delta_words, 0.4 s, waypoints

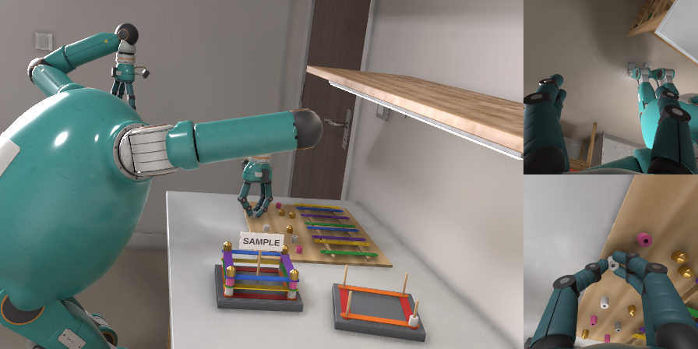R 31 504 1533, 0 100 0, 83 0 56, 4, tips 0 -11 145, 12 10 147, -12 11 146. L -416 301 1816, 0 100 -1, 57 -1 -82, 126, tips 0 75 145, 12 -74 147, -12 -74 147. Base. Camera 537, 3 25 97, 99 -11 0

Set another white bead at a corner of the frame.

R right 15 up 40 near 29 tipaway 0 close 4t500508497i500493497m500494498 L right 0 tipaway 1 B500500501
